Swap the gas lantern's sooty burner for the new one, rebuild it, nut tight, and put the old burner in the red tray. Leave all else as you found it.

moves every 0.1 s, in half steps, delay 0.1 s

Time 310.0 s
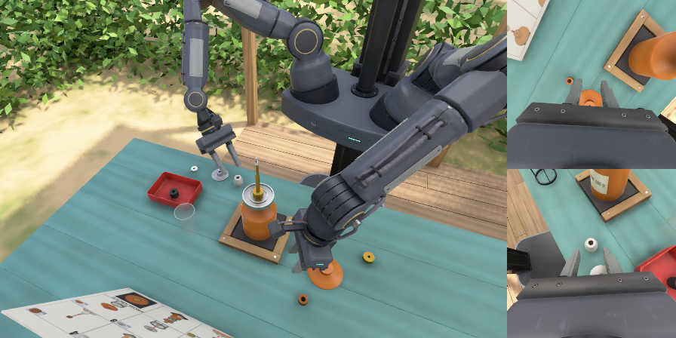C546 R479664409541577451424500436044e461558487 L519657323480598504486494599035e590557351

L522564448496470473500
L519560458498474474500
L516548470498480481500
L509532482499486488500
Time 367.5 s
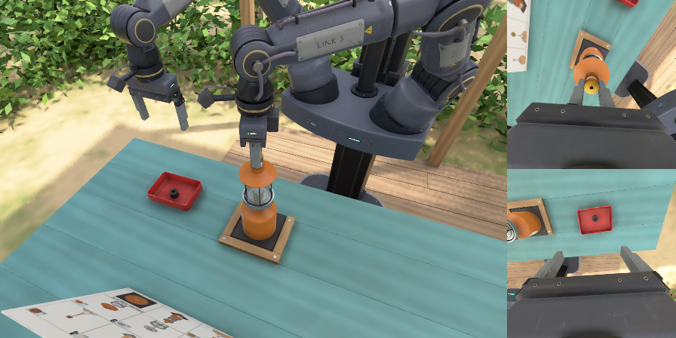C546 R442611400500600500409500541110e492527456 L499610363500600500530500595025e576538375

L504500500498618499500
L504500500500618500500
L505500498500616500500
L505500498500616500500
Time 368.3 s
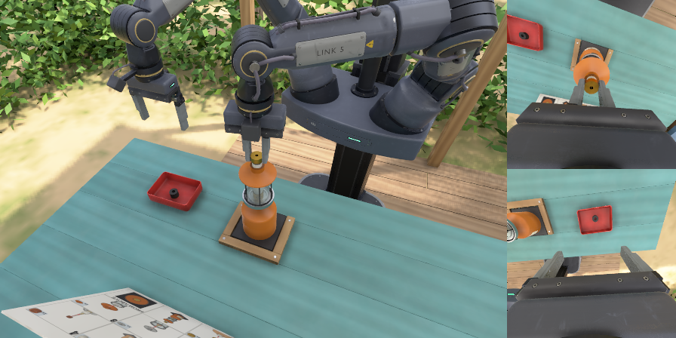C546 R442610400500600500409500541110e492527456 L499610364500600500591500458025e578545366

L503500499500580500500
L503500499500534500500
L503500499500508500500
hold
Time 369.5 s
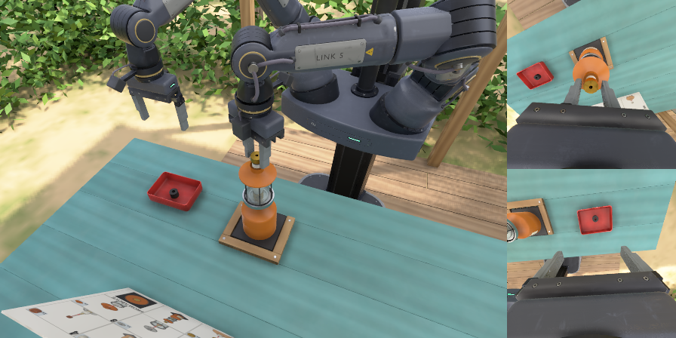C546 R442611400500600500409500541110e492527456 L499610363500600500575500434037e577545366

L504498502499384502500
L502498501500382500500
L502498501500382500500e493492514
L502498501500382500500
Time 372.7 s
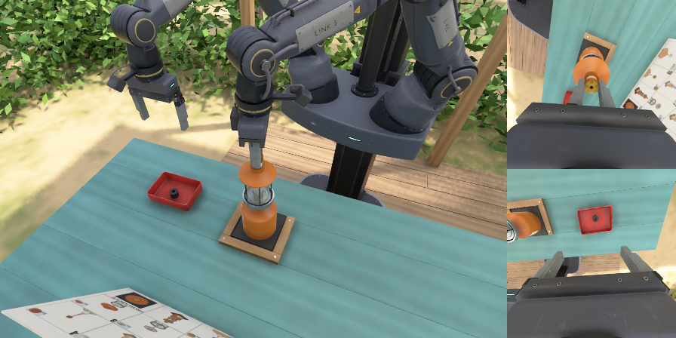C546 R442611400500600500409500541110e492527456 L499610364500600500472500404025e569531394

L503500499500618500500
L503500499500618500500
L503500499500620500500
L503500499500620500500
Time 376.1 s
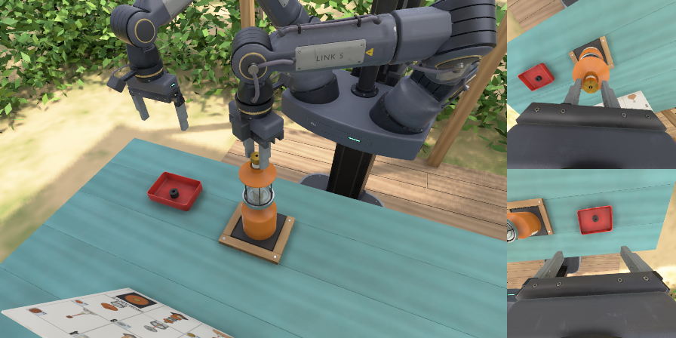C546 R442611400500600500409500541110e492527456 L499610363500600500562500422037e578546365

L504498502500462500500e500500500
L504498502500418500500
L502498501500390500500
L501498503500384500500
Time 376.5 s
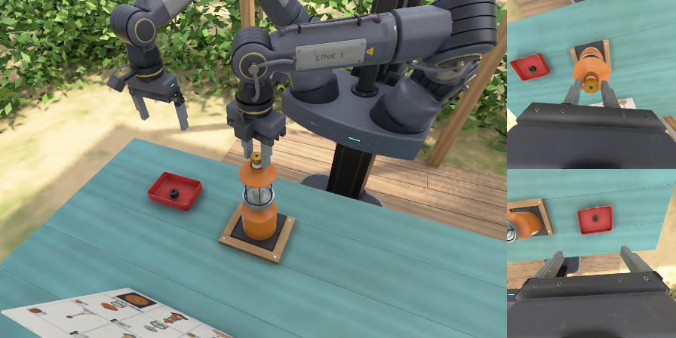C546 R442611400500600500409500541110e492527456 L499610363500600500587500451037e577544367

L502498501499382502500
L504498500500384500500
L504498502500382500500
L502500501500384500500e494492515
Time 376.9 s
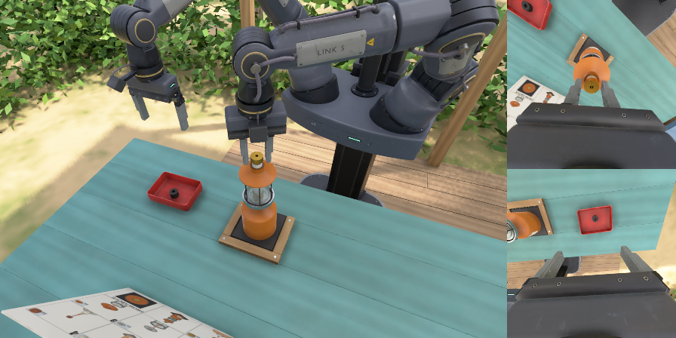C546 R442611400500600500409500541110e492527456 L499610363500600500595500532037e577540371

L502498501500382500500
L503498499500382500500
L504498502500384500500
L504498502500384500500
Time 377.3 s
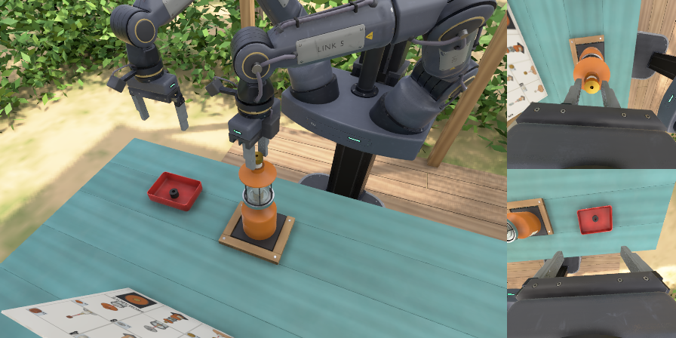C546 R442611400500600500409500541110e492527456 L499610363500600500538500593037e576538375

L502498501500384500500
L502498501500382500500
L502498501500384500500
L504498502500384500500
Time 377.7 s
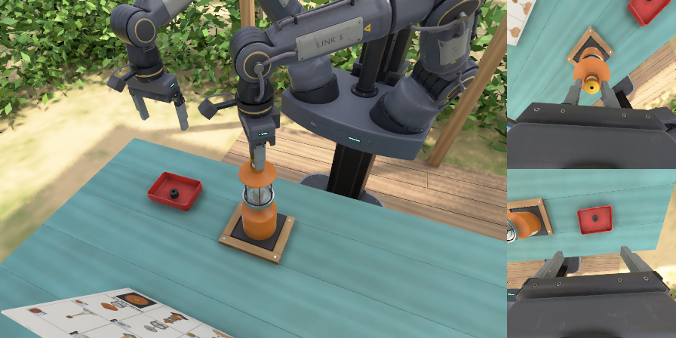C546 R442611400500600500409500541110e492527456 L499610363500600500456500590037e574535380

L502498501500382500500
L503500499500384500500
L503500499499382502500e493494517
L504498502499384502500
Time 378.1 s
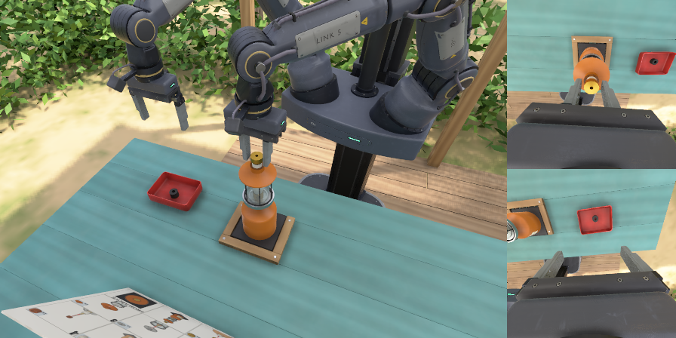C546 R442611400500600500409500541110e492527456 L499610363500600500404500527037e572533385

L504498502500382500500
L504498502500382500500
L502498501500384500500
L503498499500382500500
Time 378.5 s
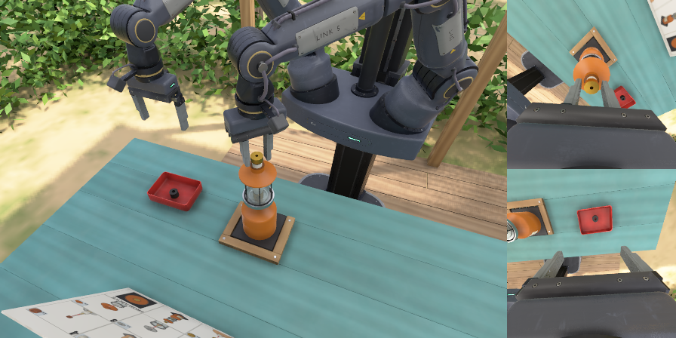C546 R442611400500600500409500541110e492527456 L499610363500600500416500445037e570532390

L504500500500384500500
L504500502499386502463
L504498502499420502500
L502498501500466500500
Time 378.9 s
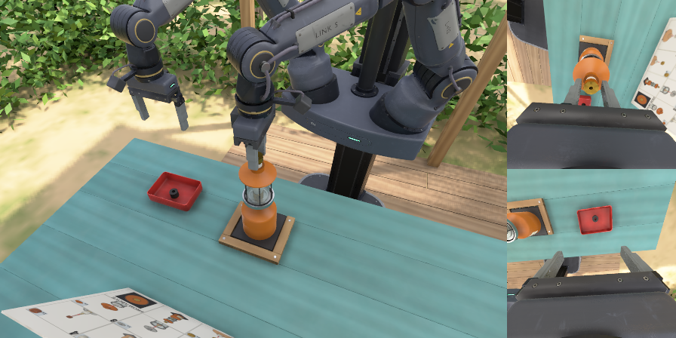C546 R442611400500600500409500541110e492527456 L499610363500600500482500402037e568531396

hold
hold
hold
L504498500500504500500
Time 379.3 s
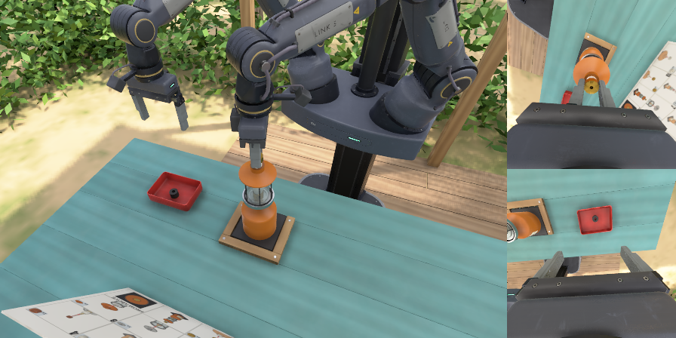C546 R442611400500600500409500541110e492527456 L499610363500600500489500401025e568531396

L504498500500538500500
L504498500500582500500
L504498500500608500500
L503498499500616500500
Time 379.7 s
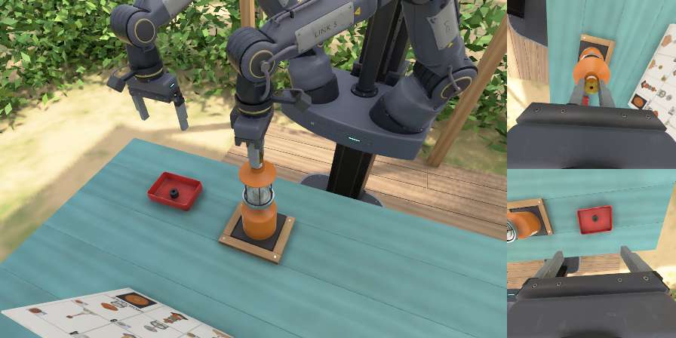C546 R441611400500600500409500541110e492527456 L499610364500600500453500412025e569531393

L503498499500620500500
L503498499500620500500
L503498499500618500500
L503498499500616500500e511512465
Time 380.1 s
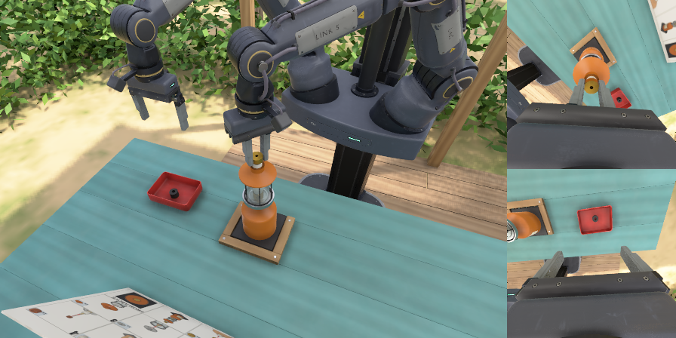C546 R442611400500600500409500541110e492527456 L499610364500600500403500477025e572532387

L503498499500618500500
L503498499500616500500
L503498499500618500500
L503498499500618500500
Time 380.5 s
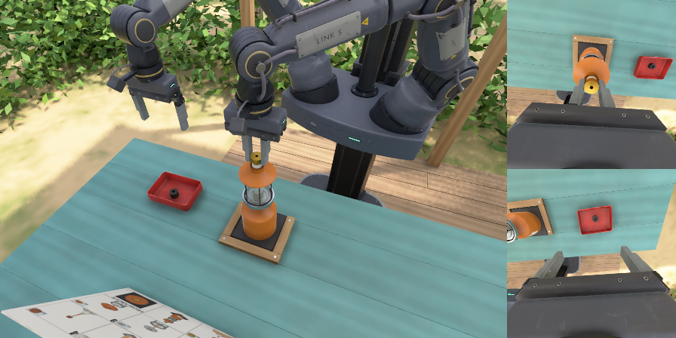C546 R442611400500600500409500541110e492527456 L499610363500600500418500558025e574534381

L503498499500618500500
L503500499500616500500
L504500500500616500500
L504500500500620500500
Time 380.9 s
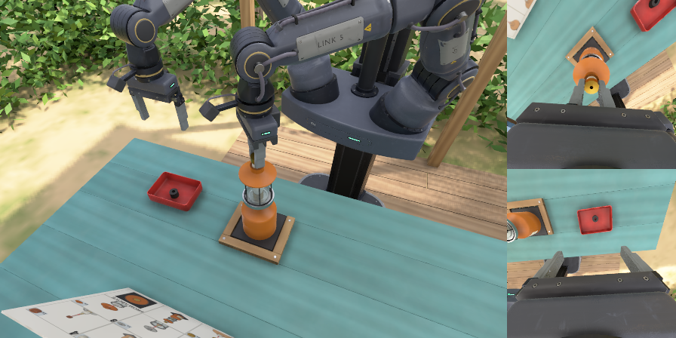C546 R442611400500600500409500541110e492527456 L499610363500600500488500599025e576537376

L503500499500618500500
L503500499500618500500
L503500499498618499500
L503500499498616499500
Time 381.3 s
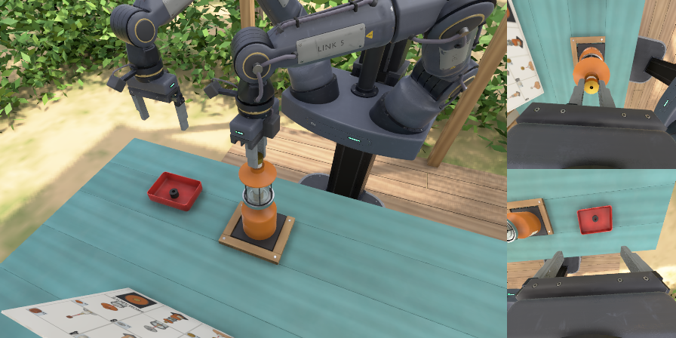C546 R442611400500600500409500541110e492527456 L499610363500600500567500574025e577540372

L503500499500616500500
L503500499500616500500e501522476
L504500502500618500500
L504500500500618500500
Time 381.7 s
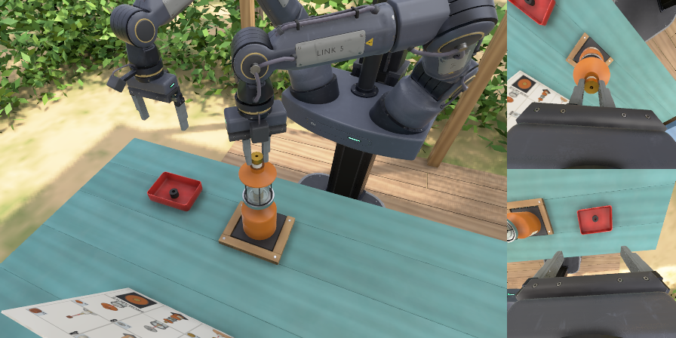C546 R442611400500600500409500541110e492527456 L499610363500600500600500510025e577542369

L504500500500620500500
L504500500500614500500
L503500499500580500500
L504500500500534500500
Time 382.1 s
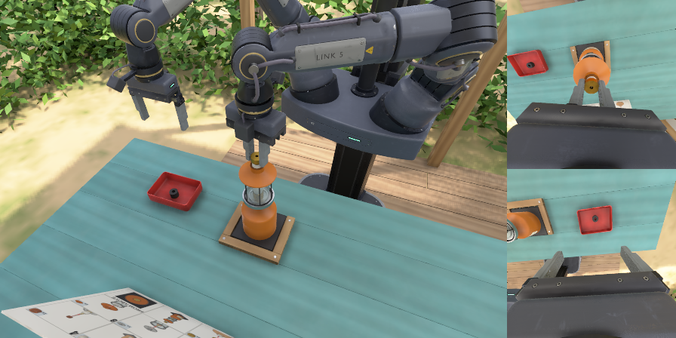C546 R441611400500600500409500541110e492527456 L499610363500600500568500427025e578546365

hold
hold
L504500500500500500512
hold
hold
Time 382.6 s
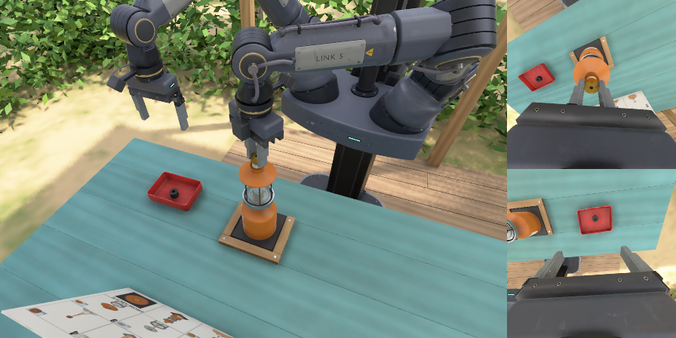C546 R442611400500600500409500541110e492527456 L499610363500600500562500421025e578546365

L503500499500498500500
hold
hold
hold
L503498504
